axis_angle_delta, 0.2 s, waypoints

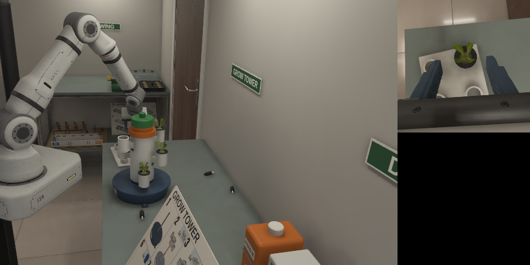R 172 585 933, -31 50 -81, 85 53 0, 58. Base. Camera 899 -809 1509, -26 90 -36, 95 30 6

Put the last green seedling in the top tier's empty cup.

position: -0.6 1.1 -2.9; rotation: -0.33 -0.33 0.88 0.7; gripper: 5.5
base: 0.0 0.0 0.0
